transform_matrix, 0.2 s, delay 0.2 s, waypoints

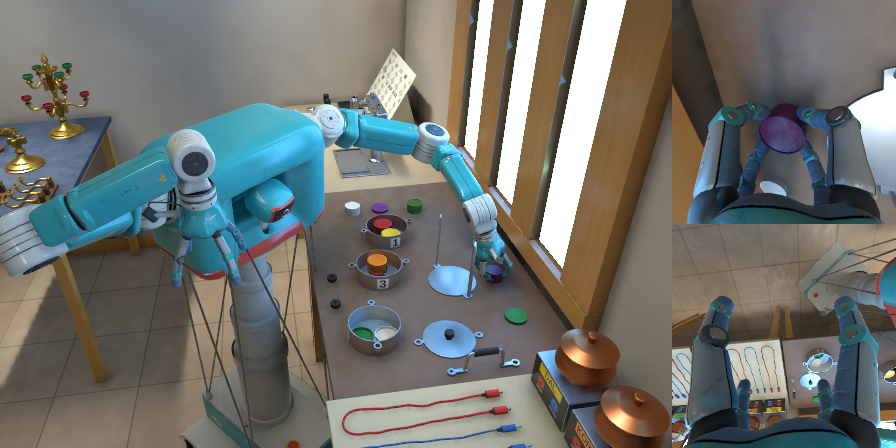R 314 -302 1162, 0 0 -100, 0 100 0, 126, tips 0 -73 123, 72 0 123, 0 72 123, -72 0 123. L 516 439 810, 20 23 -95, 10 -97 -21, 45, tips 0 28 123, 29 0 122, 0 -31 122, -30 0 123. Base. Camera 1048 -737 1761, -58 61 -54, 73 68 -3
right matrix: -1.000 0.001 -0.001 0.314 0.001 1.000 0.004 -0.302 0.001 0.004 -1.000 1.162; gripper: 0.126; thumb: 0.000 -0.073 0.123; index: 0.072 0.000 0.123; middle: 0.000 0.072 0.123; ring: -0.072 0.000 0.123
left matrix: 0.976 0.098 0.196 0.516 0.053 -0.973 0.226 0.439 0.213 -0.210 -0.954 0.810; gripper: 0.045; thumb: 0.000 0.028 0.123; index: 0.029 0.000 0.122; middle: 0.000 -0.031 0.122; ring: -0.030 0.000 0.123
base: 0.000 0.000 0.000

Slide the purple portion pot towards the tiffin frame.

right matrix: -1.000 -0.001 -0.002 0.315 -0.001 1.000 0.000 -0.302 0.002 0.000 -1.000 1.163
left matrix: 0.976 0.097 0.196 0.515 0.052 -0.973 0.224 0.437 0.212 -0.209 -0.955 0.807; gripper: 0.050; thumb: 0.000 0.031 0.123; index: 0.032 0.000 0.123; middle: 0.000 -0.034 0.123; ring: -0.033 0.000 0.123
base: 0.001 0.000 0.001
